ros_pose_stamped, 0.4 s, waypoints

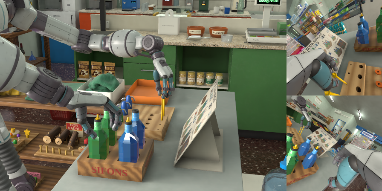R 481 -446 255, 30 10 -95, 89 32 32, 49, tips 22 23 153, 30 93 154, 6 93 154. L 742 129 183, 0 0 -100, -50 87 0, 23, tips 21 -36 153, 34 -80 154, 9 -78 154. Camera 538 -1571 743, 6 95 -32, 100 -6 1
right_pose: {position: {x: 0.4806, y: -0.4457, z: 0.2554}, orientation: {x: 0.569, y: 0.806, z: 0.131, w: 0.094}}
right_gripper: {position: 0.0494}
right_thumb: {thumb_x: 0.0215, thumb_y: 0.0232, thumb_z: 0.1530}
right_index: {index_x: 0.0297, index_y: 0.0933, index_z: 0.1544}
right_middle: {middle_x: 0.0060, middle_y: 0.0928, middle_z: 0.1540}
left_pose: {position: {x: 0.7417, y: 0.1292, z: 0.1833}, orientation: {x: -0.257, y: 0.966, z: -0.002, w: 0.002}}
left_gripper: {position: 0.0226}
left_thumb: {thumb_x: 0.0211, thumb_y: -0.0362, thumb_z: 0.1528}
left_index: {index_x: 0.0336, index_y: -0.0799, index_z: 0.1543}
left_middle: {middle_x: 0.0092, middle_y: -0.0785, middle_z: 0.1543}

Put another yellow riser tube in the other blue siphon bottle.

right_pose: {position: {x: 0.4804, y: -0.4456, z: 0.2556}, orientation: {x: 0.569, y: 0.806, z: 0.131, w: 0.094}}
right_gripper: {position: 0.0497}
right_thumb: {thumb_x: 0.0216, thumb_y: 0.0231, thumb_z: 0.1529}
right_index: {index_x: 0.0297, index_y: 0.0934, index_z: 0.1541}
right_middle: {middle_x: 0.0060, middle_y: 0.0926, middle_z: 0.1542}
left_pose: {position: {x: 0.7417, y: 0.1292, z: 0.1834}, orientation: {x: -0.257, y: 0.966, z: -0.002, w: 0.002}}
left_gripper: {position: 0.0115}
left_thumb: {thumb_x: 0.0212, thumb_y: -0.0401, thumb_z: 0.1528}
left_index: {index_x: 0.0335, index_y: -0.0735, index_z: 0.1544}
left_middle: {middle_x: 0.0093, middle_y: -0.0704, middle_z: 0.1544}
